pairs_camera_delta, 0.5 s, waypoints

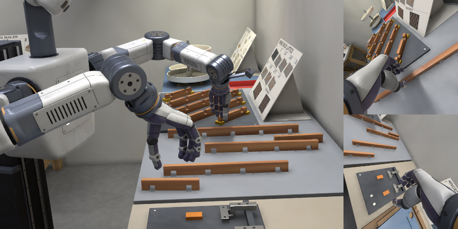R -2 91 967, 6 95 30, 80 -23 56, 50, tips 15 14 125, 21 79 126, 4 79 125, -12 80 122, -27 82 109. L 196 4 1701, 6 97 25, -8 25 -96, 27, tips 15 -26 125, 21 -68 126, 4 -68 125, -13 -69 122, -27 -71 109. Base. Camera 598, -6 -95 -30

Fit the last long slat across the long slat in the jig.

R: position x=+0 y=+0 z=+0 rotation rx=-0.1 ry=+0.1 rz=+0.1 grip=+1 thumb thumb_x=+0 thumb_y=+0 thumb_z=+0 index index_x=+0 index_y=+0 index_z=+0 middle middle_x=+0 middle_y=+0 middle_z=+0 ring ring_x=+0 ring_y=+1 ring_z=+0 little little_x=+0 little_y=+0 little_z=+0 | L: position x=+3 y=+52 z=+16 grip=-1 thumb thumb_x=+0 thumb_y=+0 thumb_z=+0 index index_x=+0 index_y=+0 index_z=+0 middle middle_x=+0 middle_y=+0 middle_z=+0 ring ring_x=+0 ring_y=+0 ring_z=+0 little little_x=+0 little_y=+0 little_z=+0 | base forward=+0 left=+0 turn_left=+0.0
